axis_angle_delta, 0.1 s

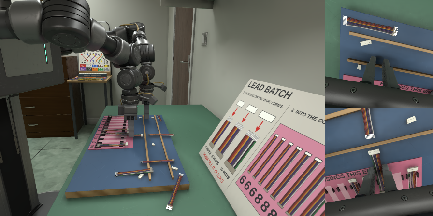R 519 11 39, 0 0 -100, 31 -95 0, 17. L 529 204 46, 0 0 -100, 30 -95 0, 15. Camera 750 -638 339, -16 95 -28, 98 18 2

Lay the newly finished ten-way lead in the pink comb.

right position: -2.2 -0.8 0.8; rotation: -0.03 -1.00 -0.08 0.3; gripper: 0.0
left position: 0.0 0.0 0.0
